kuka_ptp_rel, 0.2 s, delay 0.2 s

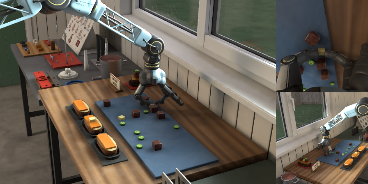R joints -12 72 -19 55 21 54 15, 947 47 23, 2 -2 -100, 93 -37 2, 14, tips 0 -22 158, 30 122 159, 0 16 159, -30 123 159. Torso joints 575. Base. Camera 126 -1288 800, 44 79 -42, 87 -49 0

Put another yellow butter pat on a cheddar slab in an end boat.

PTP_REL {A1 -0.12, A2 -0.97, A3 0.01, A4 0.79, A5 -0.18, A6 0.17, A7 -0.27}
GRIP(0.0)
SET_thumb({thumb_x 0.0, thumb_y 1.4, thumb_z 0.1})
SET_index({index_x 0.0, index_y -4.8, index_z 3.3})
SET_ring({ring_x 0.0, ring_y -1.4, ring_z 0.9})
